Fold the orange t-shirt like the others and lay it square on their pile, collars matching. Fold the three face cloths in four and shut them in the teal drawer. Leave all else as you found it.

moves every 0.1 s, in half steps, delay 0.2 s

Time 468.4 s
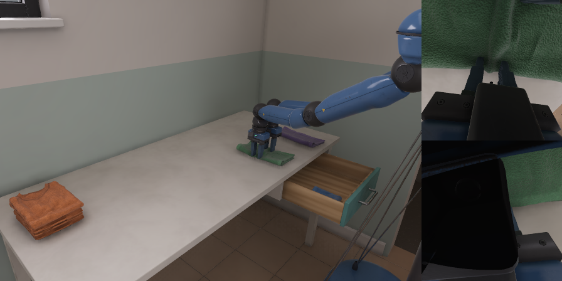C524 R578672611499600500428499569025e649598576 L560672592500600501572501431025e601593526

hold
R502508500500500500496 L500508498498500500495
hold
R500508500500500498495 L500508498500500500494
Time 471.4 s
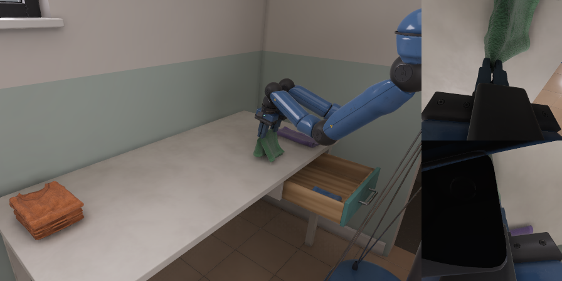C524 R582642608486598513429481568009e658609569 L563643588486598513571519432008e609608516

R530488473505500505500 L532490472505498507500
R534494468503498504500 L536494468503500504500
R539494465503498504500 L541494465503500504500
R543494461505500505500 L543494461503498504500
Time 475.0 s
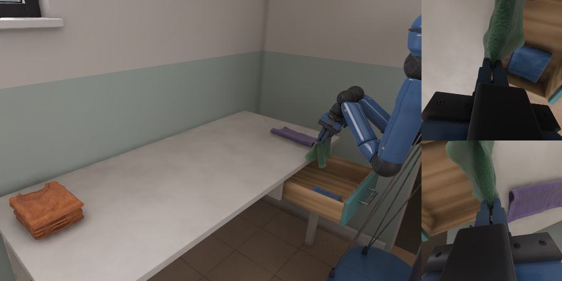C524 R647644598475594522430466563009e728631572 L629644578474594522571534438008e662631499

hold
hold
B500500500
hold
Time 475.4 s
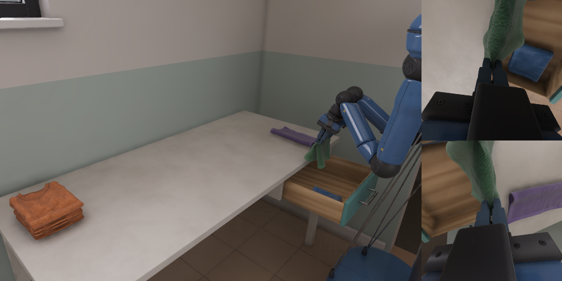C524 R645644597475594522429466562009e727631572 L627645576474594522571534438008e662631498

hold
hold
hold
hold
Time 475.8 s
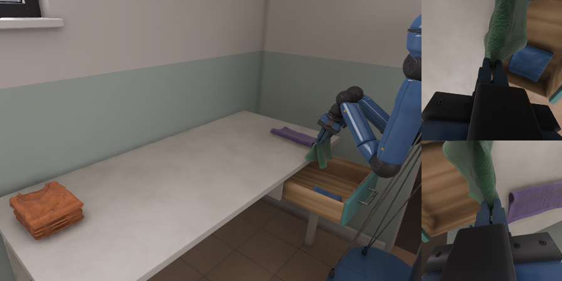C524 R645644597475594522429466562009e727631572 L627645576474594522571534438008e662631498

hold
hold
hold
hold
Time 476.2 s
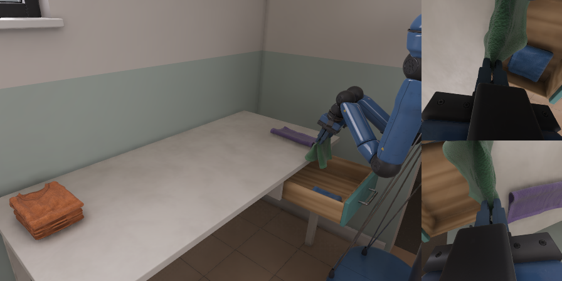C524 R646644597475594522429466562009e727631572 L628645577474594522571534438008e662631498

hold
hold
hold
hold
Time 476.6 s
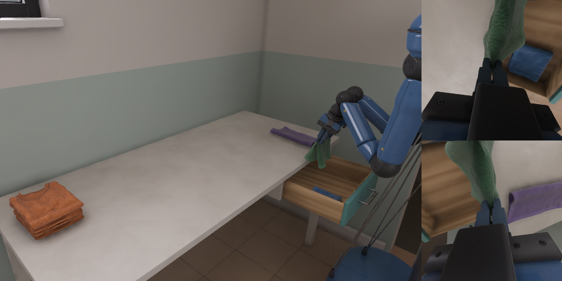C524 R645644597475594522429466562009e727631572 L628645577474594522571534438008e662631498

R500510500 L500510500
R500522500502500502500 L500522500502500502500
R500532500 L500532500
R500540500503500504500 L498540500504500502500
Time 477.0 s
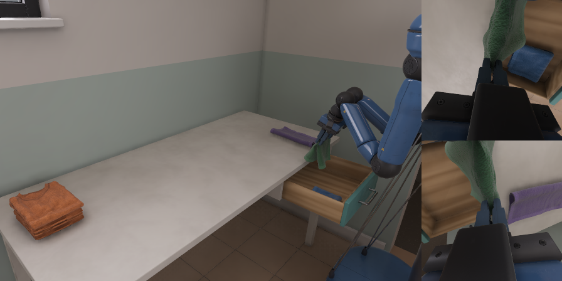C524 R645646597475594522429466562009e727631572 L628646577474594522571534438008e662631498

R498544500 L498542500503500504500
R498542500503498504500 L498542502503500504500
R498542502 L498544504
R498544504502500502500 L498544502504500502500
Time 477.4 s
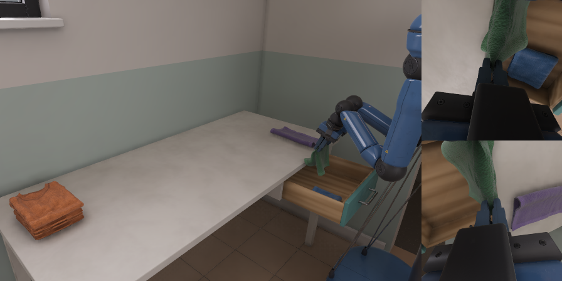C524 R645655597473593524430464562009e733632571 L627655577472593524570537438008e663632493

R496544503503500504500 L496542501503500504500
R496544503503500504500 L496542503503500504500
R496544503 L495544505
R495544505502500502500 L496546503
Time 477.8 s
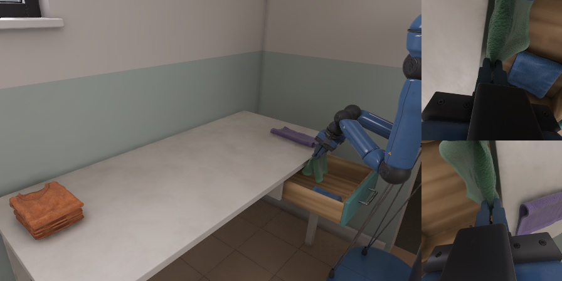C524 R644665598470592526431460561008e737632570 L626665578470592526569540439008e664632488

R496540503 L496542501
R500536498500500500500 L500536498
R516526486497500496500 L516526486498500498500
R531518474495500493500 L531518474495500493500
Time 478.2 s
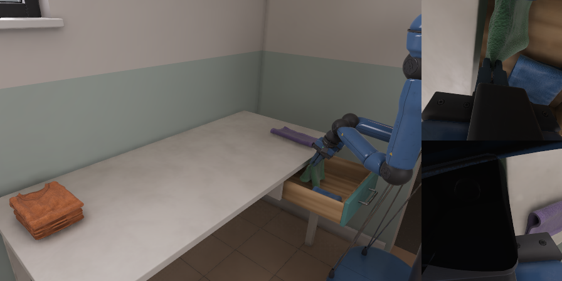C524 R643675599469591527431459560008e739632569 L625675578470592526569540439008e665632487

R538510468495500493500 L538510468495500493500
R538506468493500493500 L538506468495500493500
R536506468493500493500 L536504470495500493500
R534506470493500491500 L536506470493500491500
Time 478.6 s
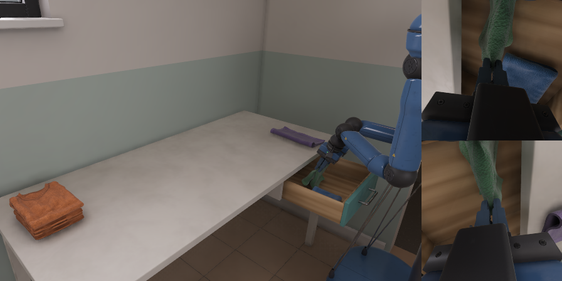C524 R650679593474594523430465562008e743631569 L632679572473594523570535438008e666631482

R536508470491500491500 L534508470491500491500
R536508468491500491500 L536510468491500491500
R536512468491500489500 L536512470491500489500
R536514470490500487500 L534514470489500489500
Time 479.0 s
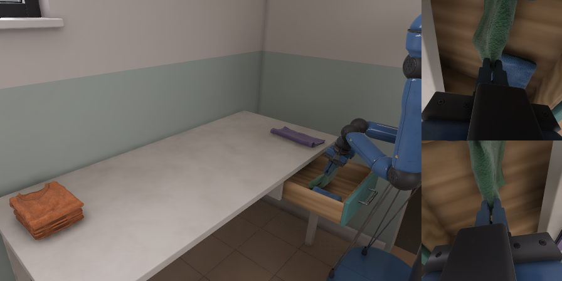C524 R658680586479596518428473564008e749631569 L640680566479596518572527436008e666631477

R534518472489500489500 L534518470490500487500
R531520474489500489500 L532520472490500487500
R525516479493500491500 L525516479491500491500
R518512486495500493500 L518512486495500493500
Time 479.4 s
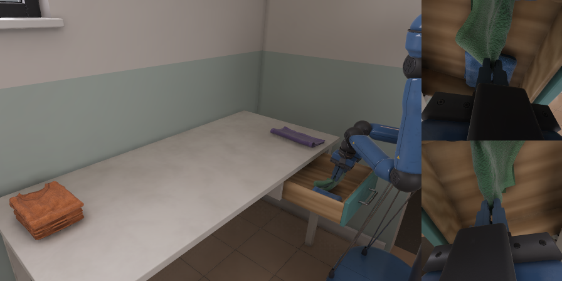C524 R665684579488599510426484565008e752630569 L648684559488599511574516435008e666630474

R509506493 L509506493
L502502498498500498500
L500500500
R500500500
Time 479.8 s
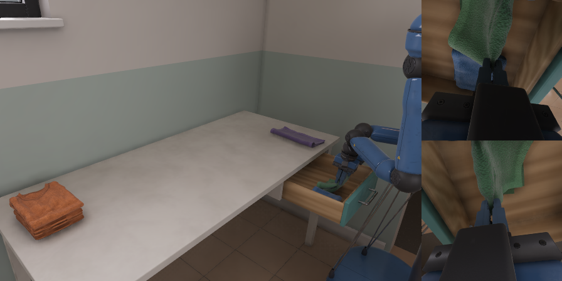C524 R669686576492599507426489566008e753630570 L651686556492599507575511434008e666630473

hold
R502504496498500498500 L502504496498500498500
R505508493495498495500 L507508493497500496500
R509514489493498493500 L509516489493500493500
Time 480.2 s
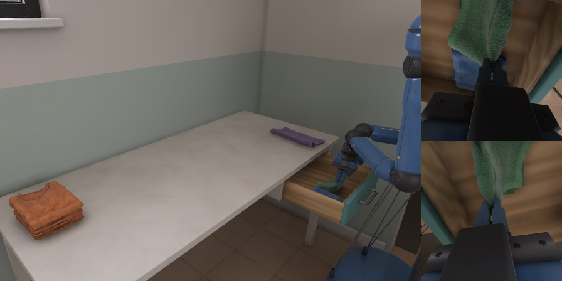C524 R669686576492599507426489566008e753630570 L651686556492599507575510434008e666630473

R512522487493500489500 L512522487491500491500
R512524487491500489500 L512524487491500489500
R511524489491500491500 L511524489491500489500
R511526491493500491500 L511524489493500491500
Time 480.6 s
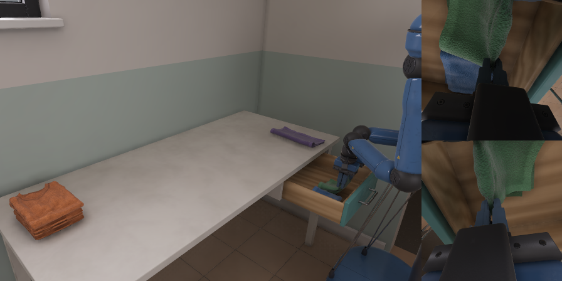C524 R671690574498600502425497566008e752630570 L653690554498600502575503434008e667630474

R511526491493500491500 L511524491493500491500
R509526493495500493500 L509526493493500493500
R507526493495500493500 L507526493495500493500
R505522495495500495500 L507522495497500494500
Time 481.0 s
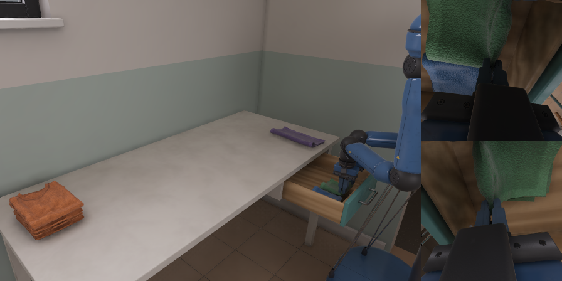C524 R673696572505600496425506566008e750630569 L655696552504600496575494434008e667630475

R504516497496500498500 L504516497497500496500
R504508499498500498500 L502508498
hold
R500500500 L500500500
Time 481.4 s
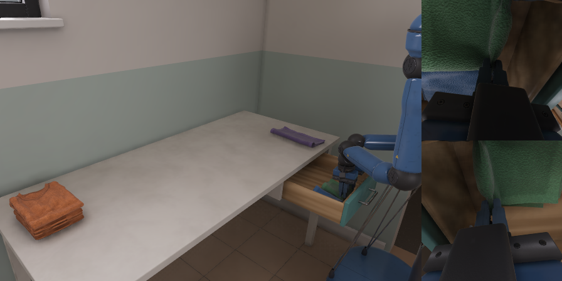C524 R674701571508599493425510565008e749631569 L656701551508599493574489434008e667631477

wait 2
R500500500500500500510 L500500500500498500508
R500500500500500500514 L500502498500498500514
hold
R500500498500500500518 L502500498498500500518
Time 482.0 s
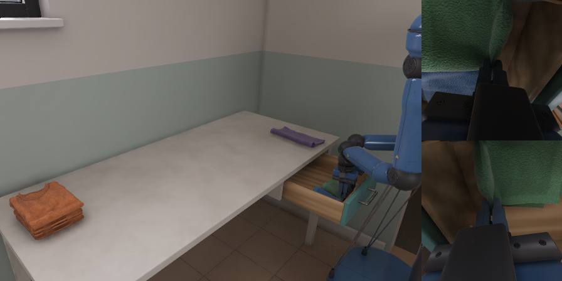C524 R674701571508599493425511565008e748631569 L656701551508599493575490435008e667631477

R502498498 L502498498
hold
R502496500 L500496500
R500492500500500500504 L500492500500500500504
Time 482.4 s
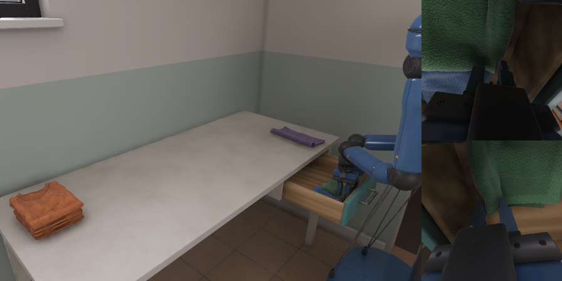C524 R674701571508599493425510565026e749631569 L657701550508599493575489435026e666631477

R498482500 L500482500
R498472502500500500506 L498470502502500500506
R491460507503500504500 L491458507503500504500
R482450514507500509506 L484452514507500509506
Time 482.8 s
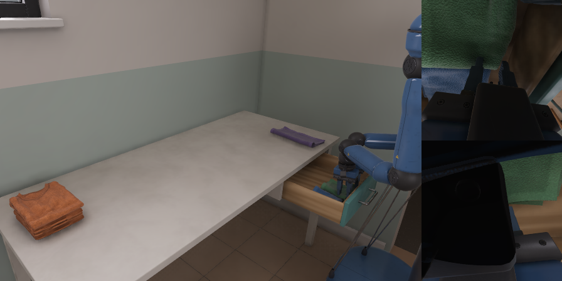C524 R674698571508599493425510565036e749631569 L657698550508599493575489435035e667631477

R475450521509500509500 L475452521509500509500
R469456526509500509500 L469456526509500509500
R466466530507500509500 L466464530507500509500
R468476528507500507500 L468474528505500507500
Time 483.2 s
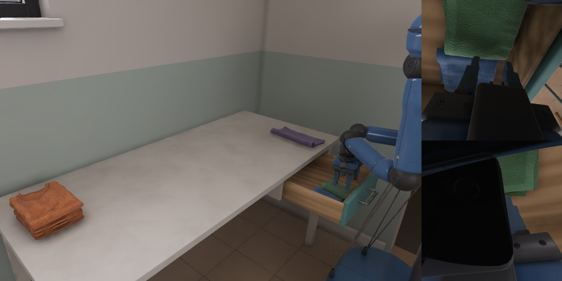C524 R670687574502600498425502566042e749631569 L652687554502600499575498434042e667631476

R480486516 L480488518503500504500
L493496505
hold
hold
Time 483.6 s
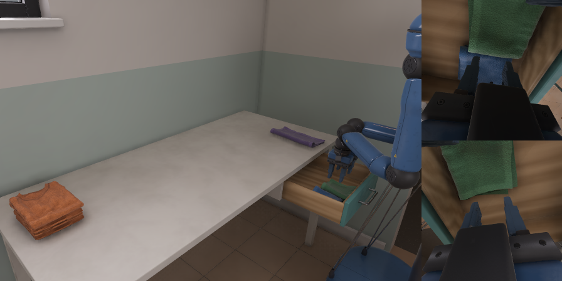C524 R664683579498600502425497566042e745631569 L647683559498600502575503434042e666631480

R500500500
hold
hold
R500500502
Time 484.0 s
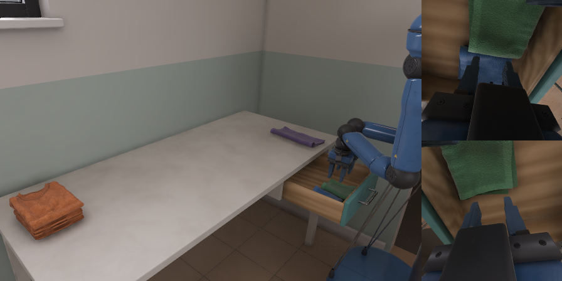C524 R665683579498600502425497566042e745631569 L647683559498600502575503434042e666631480

hold
R500500500
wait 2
R496476503502500502500 L496478503502500502500
R491452511503500506500 L491452511503500504500
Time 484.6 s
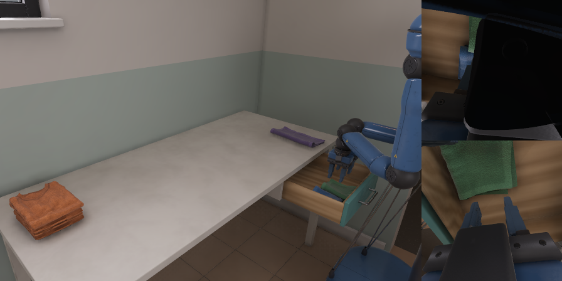C524 R665683579498600502425497566042e745631569 L647683559498600502575503434042e666631480

R484434518507500509500 L483434520507502509500
R479426526507500509500 L476426527507502509500
R472432533507502509500 L470434533505500507500
R465446538505502507500 L463446538505500507500
